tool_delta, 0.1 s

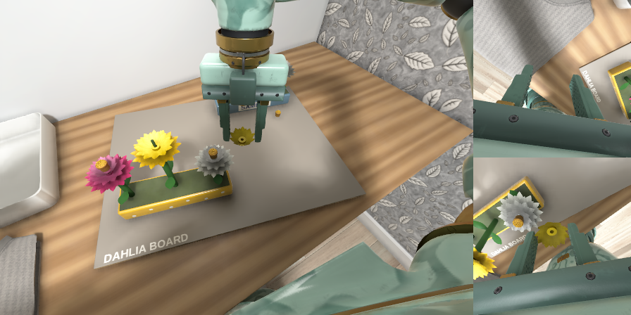R 10 249 232, 0 99 -17, 100 -1 -5, 43. L -399 196 -18, 0 100 0, 47 0 88, 52. Base. Head -24 54. Camera 1227, 0 81 59, 100 0 0

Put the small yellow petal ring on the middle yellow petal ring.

R487451480501500500498 L500500500500500500500 B500500500 E501500
